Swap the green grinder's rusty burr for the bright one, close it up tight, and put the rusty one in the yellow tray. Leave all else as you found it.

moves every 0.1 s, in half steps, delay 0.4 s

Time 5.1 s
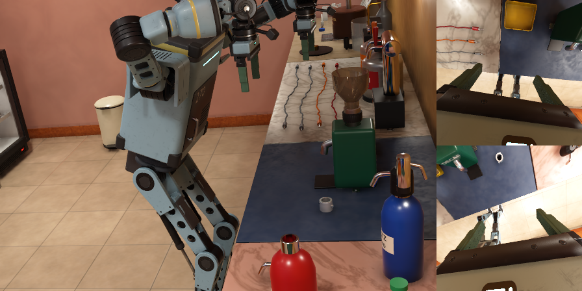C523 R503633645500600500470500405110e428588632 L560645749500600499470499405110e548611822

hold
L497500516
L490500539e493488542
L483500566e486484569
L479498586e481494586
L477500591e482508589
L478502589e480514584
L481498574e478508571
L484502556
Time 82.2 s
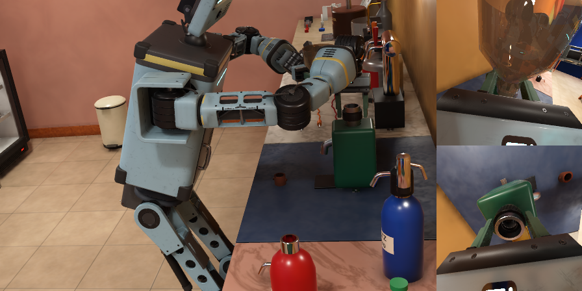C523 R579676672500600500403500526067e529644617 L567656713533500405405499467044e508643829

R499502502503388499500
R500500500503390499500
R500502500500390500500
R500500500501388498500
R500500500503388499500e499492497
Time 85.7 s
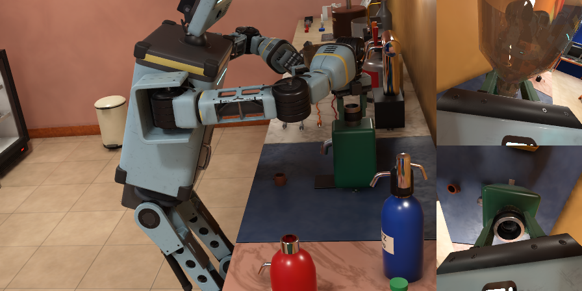C523 R579677672501600501600499510058e529638614 L567656713533500405405499467044e508643829

R500500500499612504500
R500500500501612504500
R500500500501612504500e500500500
R501500498499612502500
R501500498499612502500
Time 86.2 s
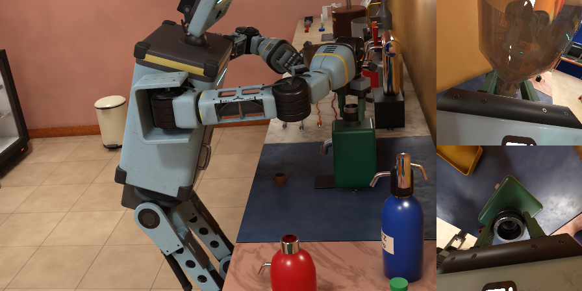C523 R579677672501600499559499419058e529638615 L567656713533500405405499467044e508643829

R501500498499612502500
R501500498499612504500e499500502
R501500498499612504500
R501500498497612503500
R499500497497612503500
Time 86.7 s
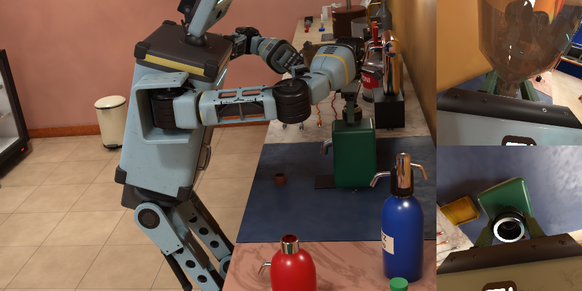C523 R579677672500600500460500408058e529639615 L567656713533500405405499467044e508643829

R499500497498610506500e501498504
R499500497498608506500
R499500497498574506500
R499500497498532506500
hold
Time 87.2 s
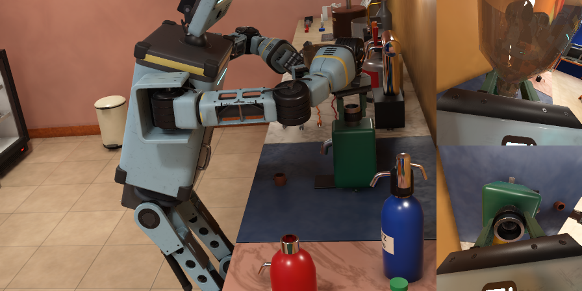C523 R579677672501600501401501488058e529640615 L567656713533500405405499467044e508643829

hold
R499500497501498504510
R499500497501498504509
hold
hold
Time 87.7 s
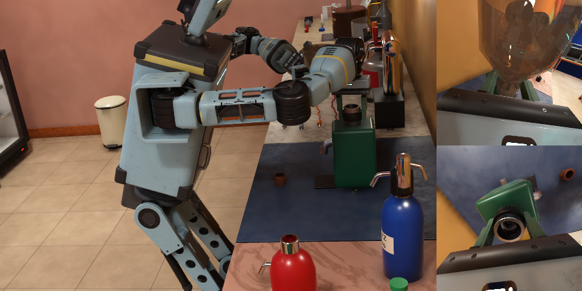C523 R579677672501600500405501532058e529640615 L567656713533500405405499467044e508643829

R499498502499496502500
R499498502500462500500
R499500502503418499500
R500500500503394499500
R500498500503390499500e501490498
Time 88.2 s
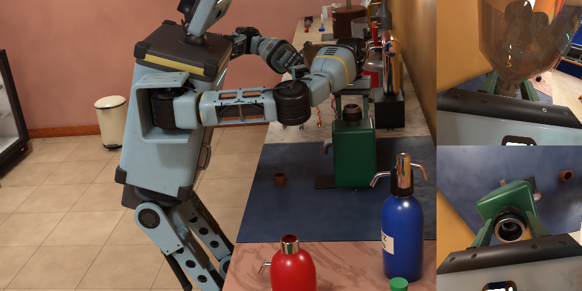C523 R579677672500600500405500532067e529640615 L567656713533500405405499467044e508643829

R500498500503388499500
R500500500502388501500
R500500500500388500500
R500500500503388499500
R500500500503388499500e499492496
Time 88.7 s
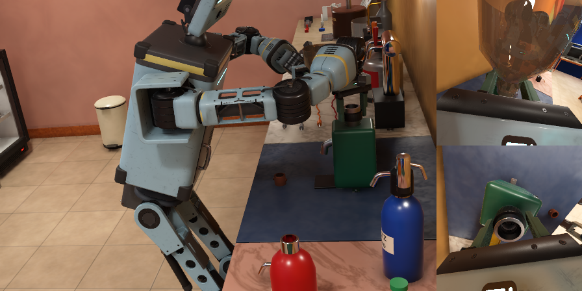C523 R579677672500600500412500453067e529640615 L567656713533500405405499467044e508643829

R498500499503388499500
R500498500503388499500
R500498500503388499500
R500498500501388498500
R500498500501388498500e500492500
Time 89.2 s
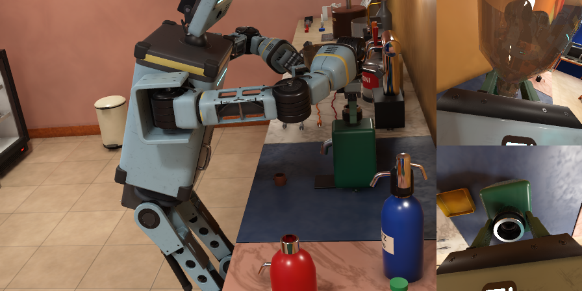C523 R579677672499600500497500400067e529639615 L567657713533500405405499467044e508643829

R500500500503388499500
R500500500503390499500
R500500500501388498500
R500498500501388498500e499492502
R500500500502388501500
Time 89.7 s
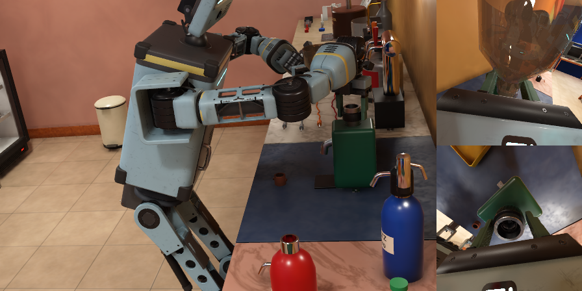C523 R579677672500600500585500448067e529638615 L567656713533500405405499467044e508643829

R500500500503388499500
R500502500503388499500
R501498498501392498500e501494498
R500498500501426498500
R500498500500470500500
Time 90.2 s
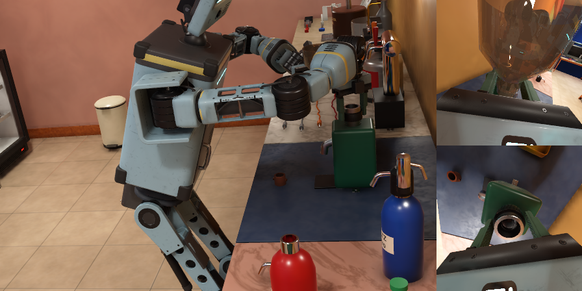C523 R579676672499600500588501547067e529637615 L567656713533500405405499467044e508643829

R500498500500494500500
R500500500500500500460
R500502500500500500460
R500500500500500500460
R498500499500500500490
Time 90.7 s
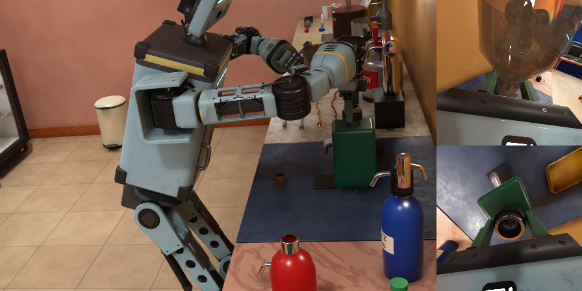C523 R579676672499600500542501591067e529637615 L567656713533500405405499467044e508643829

R498500499500504500490
R498500499500538500490
R498500499499582502500
R498500499497606501500e500498500
R498500499497610501500
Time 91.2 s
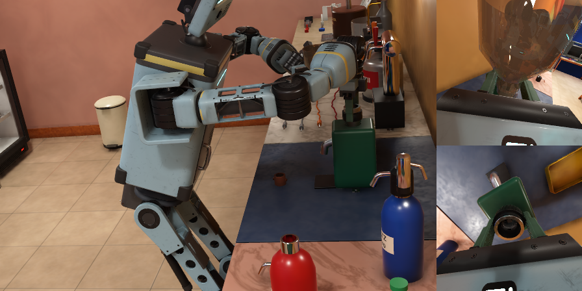C523 R579676672500600500542500591059e529637615 L567656713533500405405499467044e508643829

R498500499497610503500
R498500499497612503500
R498500499497612503500e501498504
R498500499498612506500
R500500500498612506500
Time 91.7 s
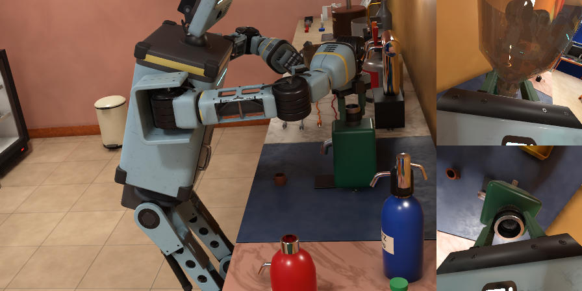C523 R579676672501600501595499533059e529637614 L567656713533500405405499467044e508643829

R500500500501612504500e501500504
R500500500501610504500
R500500500501610503500
R500500500501612503500e500502500
R501500498499612502500
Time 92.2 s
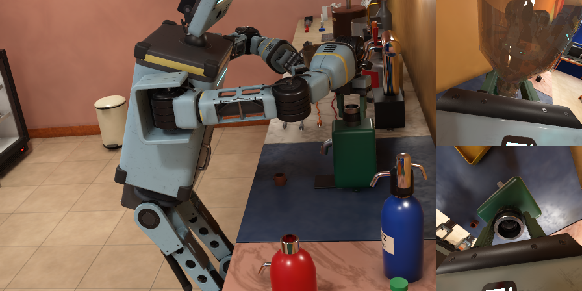C523 R579676672501600499576499434059e529638615 L567656713533500405405499467044e508643829

R501500498499612502500
R501500498499612502500e501502498
R501500498497612501500
R501500498497612503500
R501500498497612503500
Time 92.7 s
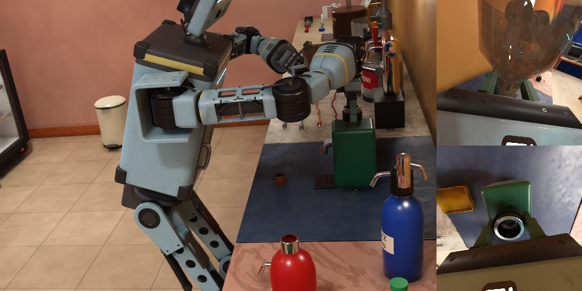C523 R579677672500600500482500402059e529638615 L567656713533500405405499467044e508643829

R501500498497610503500e501498504
R499500497496610505500
R499500497496610505500
R499500497498576506500
hold
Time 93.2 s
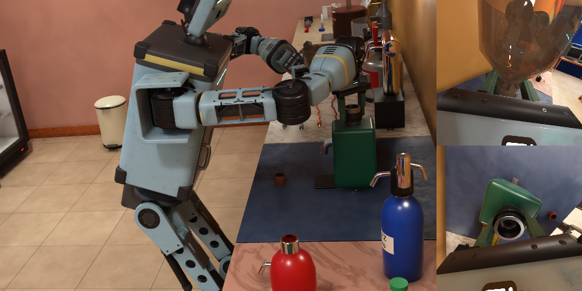C523 R579677672501600501406501466059e529640615 L567656713533500405405499467044e508643829

R499500497501506504500
hold
hold
R499500497501498504510
R499500497501498504508
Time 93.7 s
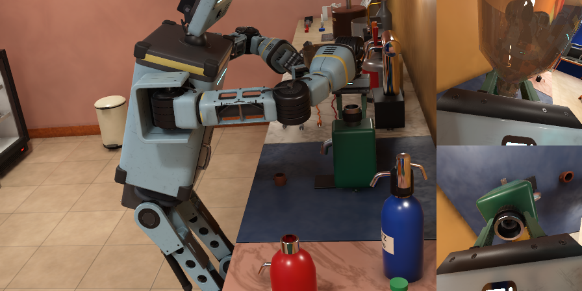C523 R579677672501600500404501529059e529640615 L567656713533500405405499467044e508643829

hold
hold
R499500502500496500500
R499500502500462500500e500492500
R500500500502420501500
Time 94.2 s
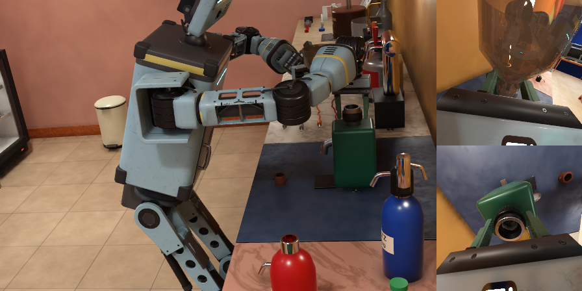C523 R579677672500600500404500530067e529640615 L567656713533500405405499467044e508643829

R500500500503396499500
R500502500503390499500
R500500500503388499500e501494498
R500500500503388499500
R500500500501388498500
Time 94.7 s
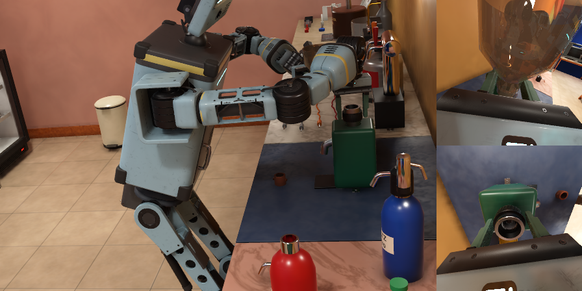C523 R579677672499600500400499490067e529639616 L567656713533500405405499467044e508643829

R500500500501390498500
R500500500502390501500e500494500
R500500500502388501500
R500498500503388499500
R498500499503388499500
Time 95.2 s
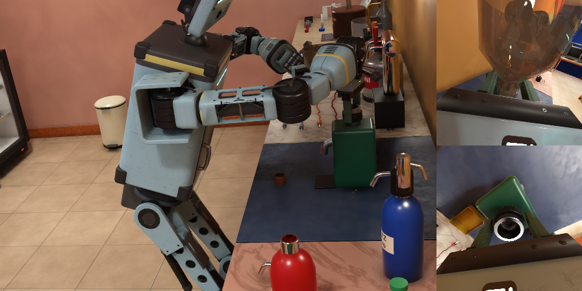C523 R579677672500600500458500409067e529639615 L567656713533500405405499467044e508643829

R498502499501388498500e500494500
R500500500501388498500
R500498500503390499500
R500502500502390501500
R500500500503388499500e500494500
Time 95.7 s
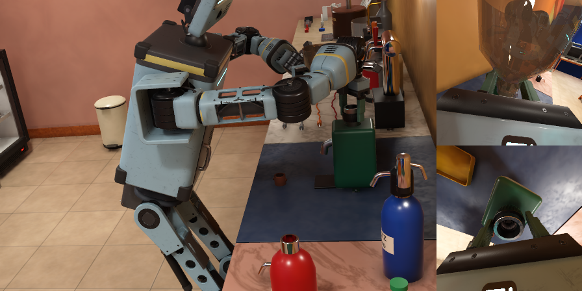C523 R579677672499600500557501418067e529639615 L567656713533500405405499467044e508643829

R500500500503388499500
R500500500501390498500
R500502500501390498500
R502500501503388499500
R500500500503392499500e501494498
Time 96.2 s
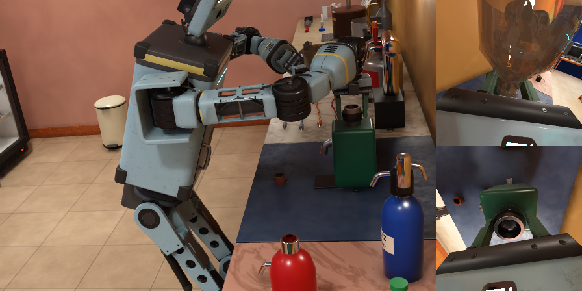C523 R579677672499600500600501508067e529638615 L567656713533500405405499467044e508643829

R500500500503426499500
R500498500500470500500
hold
R500500500500500500460
R501500498500500500460
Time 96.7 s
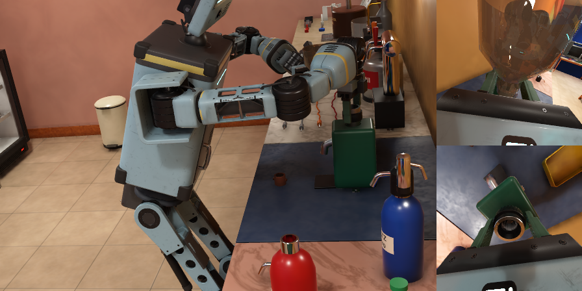C523 R579677672500600500548500588067e529637615 L567657713533500405405499467044e508643829

R500500500500500500460
R498500499500502500490
R498500499500504500490
R498500499500536500490
R501500498497578501500
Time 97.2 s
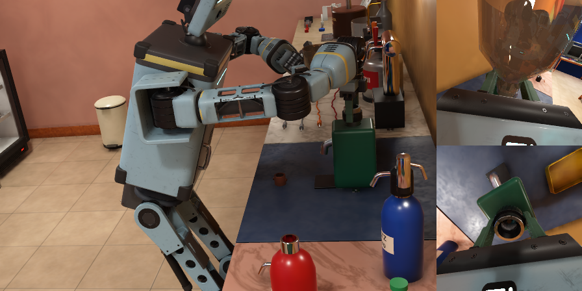C523 R579677672499600500542500591059e529637615 L567656713533500405405499467044e508643829

R501500498497602501500
R499500497497608501500e500498500
R499500497497608503500
R498500499497608503500
R499500497496608505500e503498505
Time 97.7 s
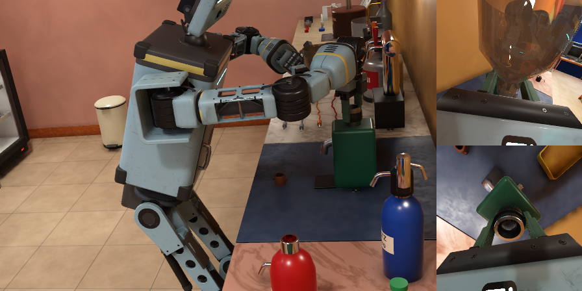C523 R579677672500600501573500568059e529638615 L567656713533500405405499467044e508643829

R498500499496610505500
R498500499498610506500
R498500499498608506500
R500500500501608504500e501498504
R500500500501610504500
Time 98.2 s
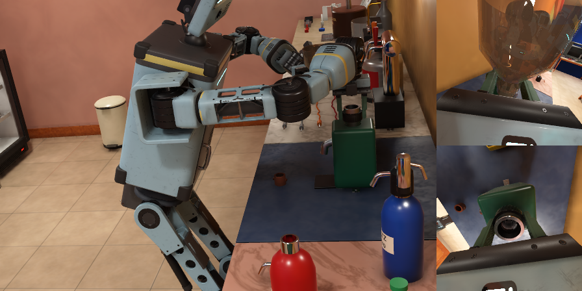C523 R579677672501600500597499475059e529638614 L567657713533501405405499467044e508643829

R500500500501610503500
R500500500501608503500
R501500498501608503500e500500500
R501500498499608502500
R501500498499608502500
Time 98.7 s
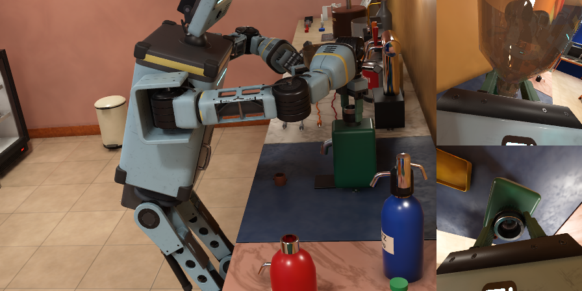C523 R579677672500600499529499404059e529638615 L567656713533500405405499467044e508643829

R501500498499608502500e500502500
R501500498497608501500
R501500498497608503500
R499500497497588503500
R499500497497564503500e501496503
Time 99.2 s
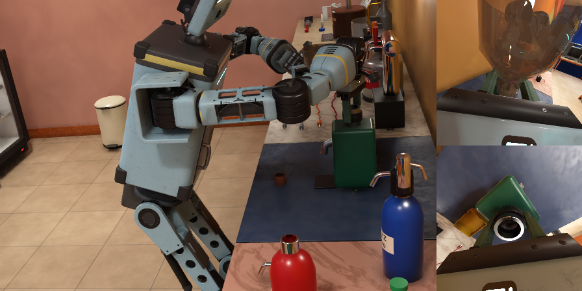C523 R579677672500600500435500424059e529639615 L567656713533500405405499467044e508643829

R499500497499550504500
R499500497499548504500
R498500499499550504500
R499500502499548504500
R499500502499534504500
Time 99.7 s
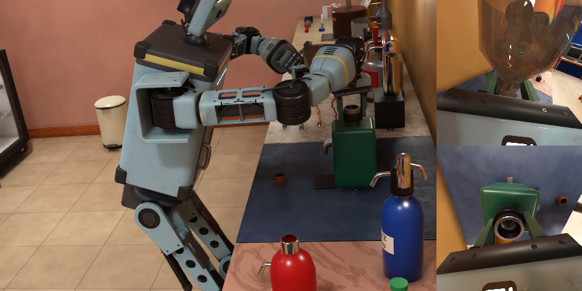C523 R579677672501600500400501493059e529640615 L567657713533500405405499467044e508643829

hold
hold
R499500497499506502519
hold
R500500500
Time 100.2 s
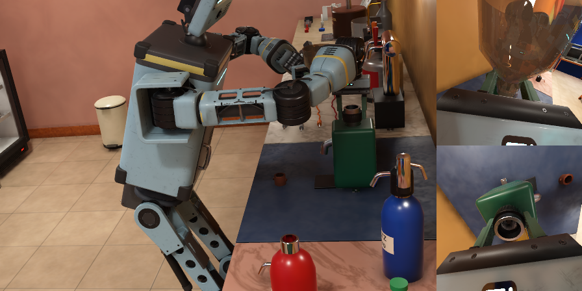C523 R579677672500600500404500526059e529640615 L567656713533500405405499467044e508643829

hold
R499498502
R499480502500498500500
R500456500500496500500e501470504
R501434498500494500500e499446504
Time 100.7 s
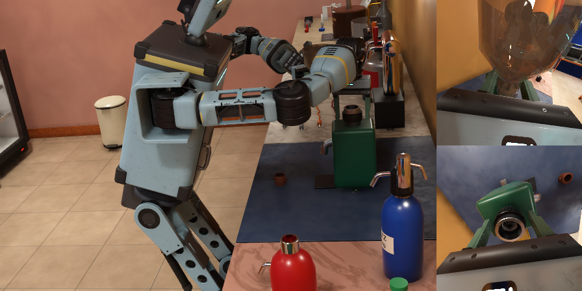C523 R579677672500600500404500529078e529640615 L567656713533500405405499467044e508643829

R497426495e494430498
R486434472500496500500e484428470
R471454445502494501500e473434435 L501500498
R459472424502492501500e465450413 L506500481502500501500
R453484416500494500500e461472410 L513504458504500501500
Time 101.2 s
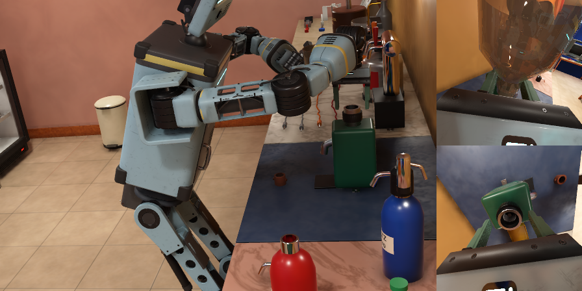C523 R579667672500600500403500526078e529634616 L567656713533500405405499467044e508643829

R454486414500494500500e457486411 L522506436506500502500
R454486414500492500500e451478417 L527506421506500502500
R453488416499492502500e447482422 L529506415508500502500
R451486415499492502500 L530506413508500501500
R455488418500492500500 L530506411508500501500
